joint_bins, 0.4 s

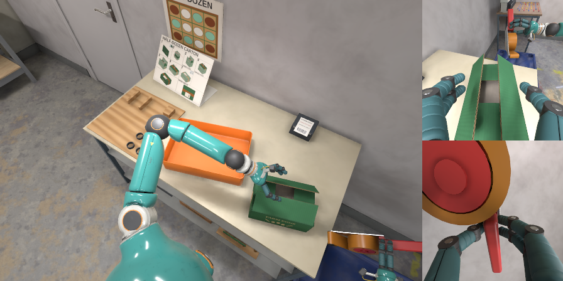R joints 57 74 -40 70 26 27 21, 723 -392 165, 87 49 7, -31 44 84, 16, tips 0 -18 146, 12 14 146, -12 16 146. L joints 130 71 -99 114 -100 24 -63, 572 14 237, 50 -66 -57, -83 -55 -9, 95, tips 0 57 145, 12 -56 146, -12 -56 146. Torso joints 405. Base. Camera 117 -103 1117, 36 43 -83, 76 -65 -1

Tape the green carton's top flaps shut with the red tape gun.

172 145 78 150 108 77 168 2 128 128 128 128 128 128 128 128 128 128 128 128 128 128 128 128 193 128 128 128 128 128 128 128 128 128 128 128 128 128
